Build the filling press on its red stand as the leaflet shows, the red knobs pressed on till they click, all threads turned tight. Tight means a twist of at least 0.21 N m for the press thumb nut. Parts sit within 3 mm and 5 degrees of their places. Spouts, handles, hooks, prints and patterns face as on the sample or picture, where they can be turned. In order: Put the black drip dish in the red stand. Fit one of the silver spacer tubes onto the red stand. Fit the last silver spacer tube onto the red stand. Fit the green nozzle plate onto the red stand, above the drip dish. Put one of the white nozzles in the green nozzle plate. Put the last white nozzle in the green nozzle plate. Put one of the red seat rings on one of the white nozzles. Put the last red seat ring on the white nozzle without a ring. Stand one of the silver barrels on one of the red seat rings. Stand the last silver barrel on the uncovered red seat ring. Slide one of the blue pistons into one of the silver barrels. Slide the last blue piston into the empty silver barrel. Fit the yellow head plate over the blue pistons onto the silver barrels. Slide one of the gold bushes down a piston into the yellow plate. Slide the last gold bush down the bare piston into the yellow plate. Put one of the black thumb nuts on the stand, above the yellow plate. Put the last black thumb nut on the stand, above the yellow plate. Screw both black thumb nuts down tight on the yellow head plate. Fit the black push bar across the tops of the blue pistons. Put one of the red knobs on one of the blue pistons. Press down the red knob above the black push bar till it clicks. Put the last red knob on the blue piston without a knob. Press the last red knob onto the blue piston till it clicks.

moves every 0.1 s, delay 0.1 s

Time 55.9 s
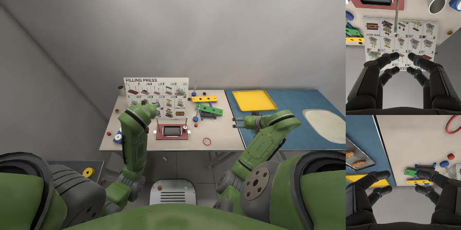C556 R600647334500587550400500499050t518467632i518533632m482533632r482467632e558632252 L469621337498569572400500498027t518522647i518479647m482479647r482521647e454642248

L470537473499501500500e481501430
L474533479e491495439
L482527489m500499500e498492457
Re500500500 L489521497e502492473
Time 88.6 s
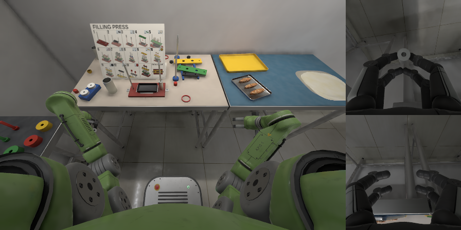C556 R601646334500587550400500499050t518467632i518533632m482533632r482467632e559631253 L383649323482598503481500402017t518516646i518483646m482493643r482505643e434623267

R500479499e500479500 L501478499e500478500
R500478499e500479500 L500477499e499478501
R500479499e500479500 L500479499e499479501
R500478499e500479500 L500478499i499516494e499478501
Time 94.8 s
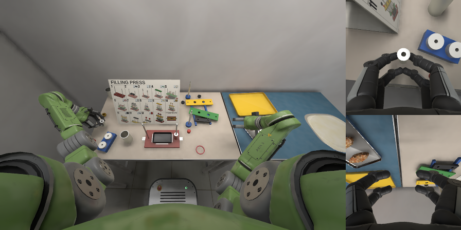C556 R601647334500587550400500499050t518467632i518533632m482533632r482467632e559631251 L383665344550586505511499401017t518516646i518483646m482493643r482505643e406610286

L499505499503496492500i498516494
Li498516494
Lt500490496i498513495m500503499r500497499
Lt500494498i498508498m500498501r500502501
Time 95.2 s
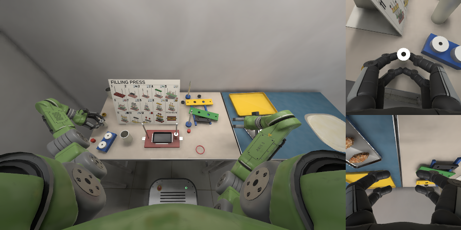C556 R601646334500587550400500499050t518467632i518533632m482533632r482467632e558631252 L382667344558581510516500401017t518516646i518483646m482493643r482505643e403610286

Lt500495498i498507498m500496501r500504501
L501498499500500500500i498507498r500503501
L501499499i498508497
L500502499500500498500i498508497
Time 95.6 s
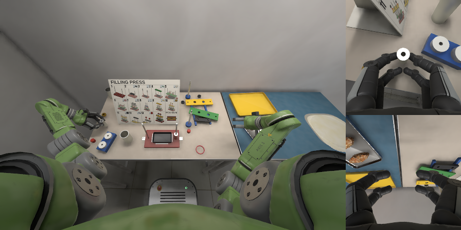C556 R601646334500587550400500499050t518467632i518533632m482533632r482467632e558631252 L382667344558581510516500401018t518516646i518482647m482490644r482509644e403610286

L499504499499500497500i498508497
L500504499i498507498
L501504499500500499500i498507498
L501504499i498507498
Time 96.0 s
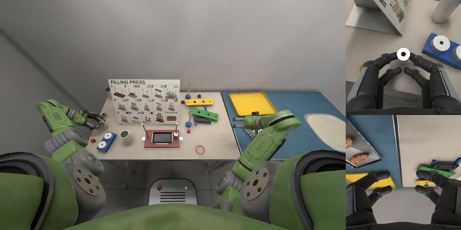C556 R601646334500587550400500499050t518467632i518533632m482533632r482467632e558631251 L382669344561579509516499401018t518516646i518482647m482489644r482509644e401608288

L501504499i498508497
Li498508497
L501500499i498508497
Li498507498
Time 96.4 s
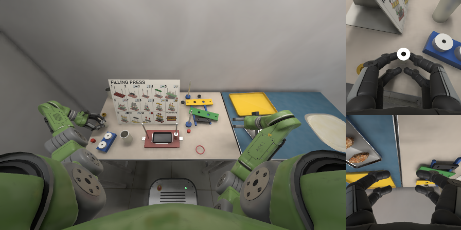C556 R601646334500587550400500499050t518467632i518533632m482533632r482467632e558631252 L382670344561579509516499401018t518517646i518483646m482489644r482509644e401609288

Li498507498
Li498507498
Li498507498
Lt500495498i498506498
L501500499t500498499i499503499
Lt500501500i500499500
Lt500501500m500499500r500501500
Lt500502500i500498500m500498500r500502500
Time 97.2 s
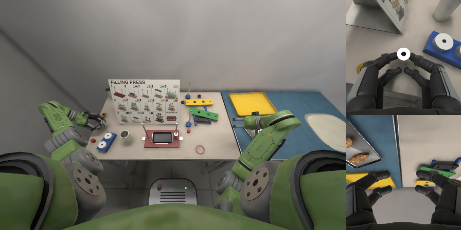C556 R601646334500587550400500499050t518467632i518533632m482533632r482467632e558631252 L382671344561579509516499401020t518518646i518481647m482489644r482509644e401609288

Lt500502500i500498500m500497500r500503500
Lt500504500i500496500m500495500r500505500
Lt500508500i500492500m500488501r500514501
Li500494500m500488502r500514502
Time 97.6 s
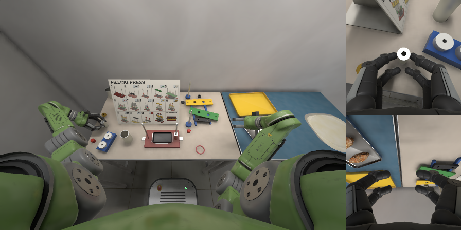C556 R601646334500587550400500499050t518467632i518533632m482533632r482467632e558631252 L382671344561579509516499401029t518522646i518477647m482484644r482515644e401609288

Lm500490502
Lr500506501
Li500499500r500503501
hold
hold
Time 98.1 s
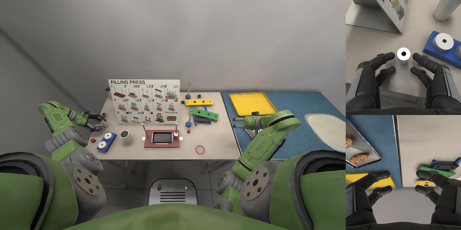C556 R601646334500587550400500499050t518467632i518533632m482533632r482467632e558631252 L382671344561579509516499401038t518527646i518473647m482474646r482527646e401609288

Lm500499500
hold
L501498498
L502498498
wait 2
L501497499499501507500
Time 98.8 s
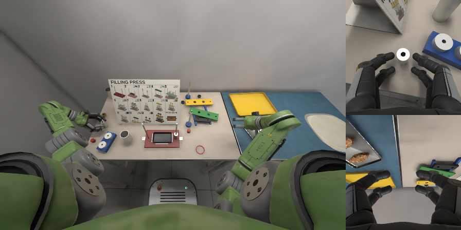C556 R601646334500587550400500499050t518467632i518533632m482533632r482467632e558631252 L382670344561579509516499401038t518527646i518473647m482473646r482527647e401609288

L501496499498501514500
L503494500497502519500
L503493500497504522500
L503493501498506523500
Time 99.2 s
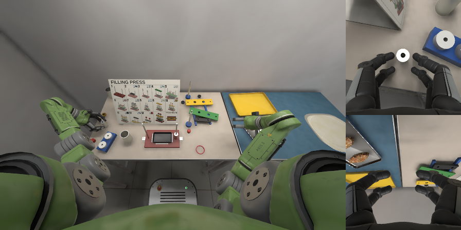C556 R601646334500587550400500499050t518467632i518533632m482533632r482467632e558631252 L382669344542590505514499401038t518527646i518473647m482473646r482527647e411615285

L503494501498508522500
L503494501498509522500
L503494501499510522500
L504495501500511521500
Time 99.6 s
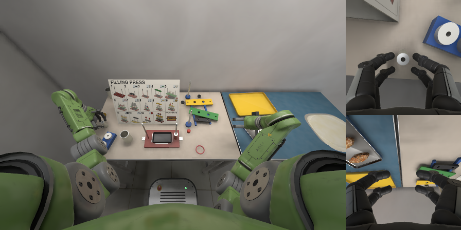C556 R601646334500587550400500499050t518467632i518533632m482533632r482467632e558631252 L382667345510600500502499400038t518527646i518473647m482473646r482527647e422619283

L504495501501513520500
L504496501502514520500
L504496501503514519500
L504497500504515518500
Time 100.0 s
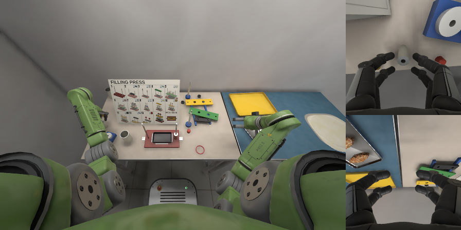C556 R601646334500587550400500499050t518467632i518533632m482533632r482467632e558631252 L382665345480598503483500402038t518527646i518473647m482473646r482527647e433626278

L504497499505516517500
L504498499506517516500
L503498499507517516500
L503498499508517515500
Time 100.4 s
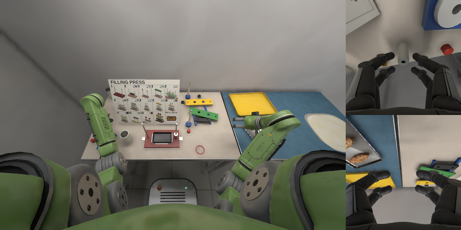C556 R601646334500587550400500499050t518467632i518533632m482533632r482467632e558631252 L383664346458589519459500409038t518527646i518473647m482473646r482527647e441634267

L504498498509518514500
L504498498509517512500
L502499498508516510500
L501499498507513508500
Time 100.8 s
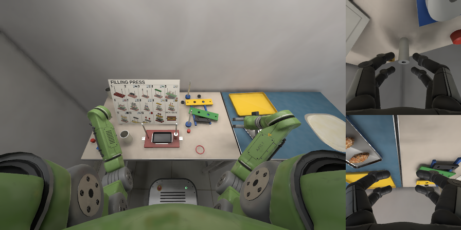C556 R601646334500587550400500499050t518467632i518533632m482533632r482467632e558631252 L385663347450576541437500422038t518527646i518473647m482473646r482527647e447639253

L501499498506510506500
hold
hold
hold
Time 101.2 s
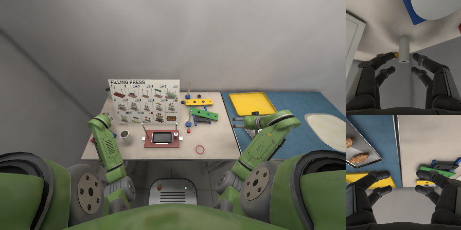C556 R601647334500587550400500499050t518467632i518533632m482533632r482467632e558631252 L385662347450570552428500430038t518527646i518473647m482473646r482527647e449641248

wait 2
L499500498
hold
L499500499
hold
